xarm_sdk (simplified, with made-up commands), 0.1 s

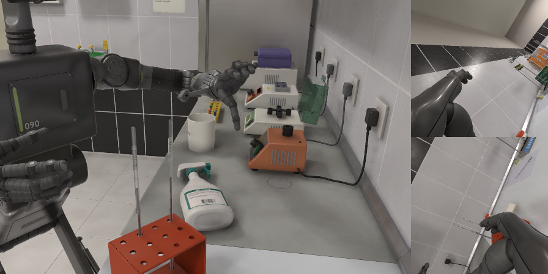R 400 -147 1166, 28 95 15, 95 -25 -17, 96, tips 15 -12 123, 21 106 124, 4 106 125, -13 107 122, -28 104 102. L 491 251 1167, 82 -38 -43, -28 38 -88, 96, tips 15 36 107, 21 -130 107, 4 -130 108, -13 -131 105, -31 -125 84. Camera 936 -383 1409, -61 70 -38, 75 66 1
right.set_servo_cartesian([400.1, -146.9, 1166.3, -49.7, -77.0, -56.0])
right.set_gripper_position(850)
right.move_thumb(14.9, -12.0, 123.1)
right.move_index(21.1, 105.6, 124.2)
right.move_middle(3.9, 106.3, 125.3)
right.move_ring(-12.6, 106.7, 121.6)
right.move_little(-28.1, 104.4, 102.2)
left.set_servo_cartesian([490.9, 251.2, 1166.7, -116.2, 11.8, -120.9])
left.set_gripper_position(850)
left.move_thumb(15.0, 36.3, 106.6)
left.move_index(21.0, -129.9, 106.7)
left.move_middle(3.8, -130.5, 108.2)
left.move_ring(-12.7, -130.8, 104.5)
left.move_little(-30.6, -124.6, 83.7)

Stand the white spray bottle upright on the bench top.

right.set_servo_cartesian([400.2, -146.9, 1166.2, -49.6, -76.9, -56.1])
left.set_servo_cartesian([499.2, 230.8, 1160.4, -115.7, 20.7, -124.7])
left.move_thumb(14.9, 36.1, 107.2)
left.move_index(21.0, -129.7, 107.2)
left.move_middle(3.8, -130.9, 107.8)
left.move_little(-30.4, -124.6, 83.4)
